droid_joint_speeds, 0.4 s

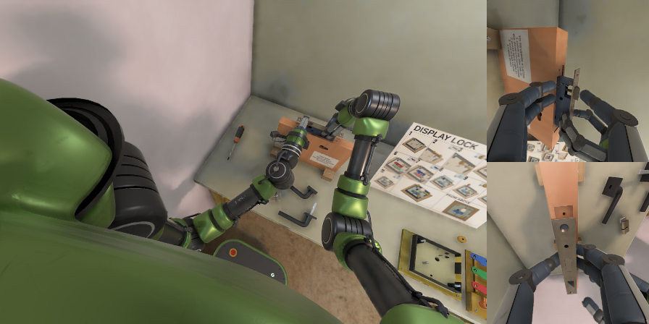R joints -13 29 99 5 -86 -159, 640 -34 230, -3 30 -95, -100 -1 3, 7, tips 0 -12 144, 12 12 146, -12 12 146. L joints -32 -6 117 -79 -32 -110, 594 48 243, 88 1 -47, 47 0 88, 36, tips 0 27 146, 12 -26 147, -12 -26 147. Torso joints 637. Base. Camera 93 30 825, 43 22 -88, 46 -89 0

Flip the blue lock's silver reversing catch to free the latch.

[0.00, 0.00, 0.00, 0.00, 0.00, 0.00, 1.00, 0.000, 0.000, 0.000, 0.000, 0.000, 0.000, 0.000, 0.000, 0.000, 0.03, 0.03, -0.03, 0.02, 0.03, -0.01, 0.71, 0.000, 0.000, 0.000, 0.000, 0.000, 0.000, 0.000, 0.000, 0.000, 0.000, 0.000, 0.000, 0.000]
